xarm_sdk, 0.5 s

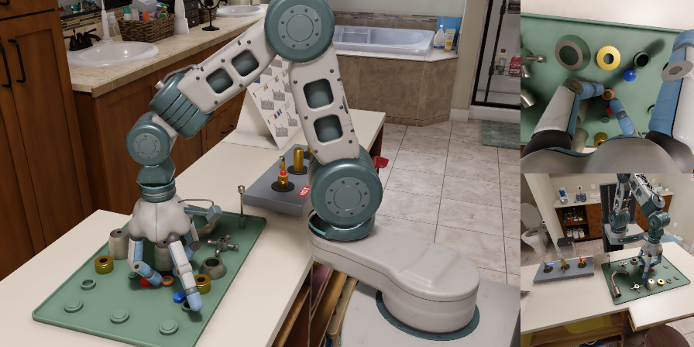R 506 38 30, 0 0 -100, 61 79 0, 21, tips 0 -21 157, 123 0 139, 0 19 157, -124 0 138. Base. Camera 83 696 589, 31 -85 -43, -94 -34 -1
arm.set_servo_cartesian([505.6, 38.2, 29.6, -179.7, -0.1, 142.5])
arm.set_gripper_position(114)
arm.move_thumb(0.0, -21.0, 157.3)
arm.move_index(122.7, 0.0, 139.2)
arm.move_middle(0.0, 19.4, 156.6)
arm.move_ring(-123.7, 0.0, 138.4)
base.move(0.0, 0.0, 0.0)

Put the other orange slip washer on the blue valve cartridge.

arm.set_servo_cartesian([505.5, 38.7, 29.6, -179.7, -0.1, 142.6])
arm.set_gripper_position(50)
arm.move_thumb(0.0, -12.8, 157.5)
arm.move_index(123.6, 0.0, 138.3)
arm.move_middle(0.0, 13.4, 157.6)
arm.move_ring(-124.0, 0.0, 137.7)
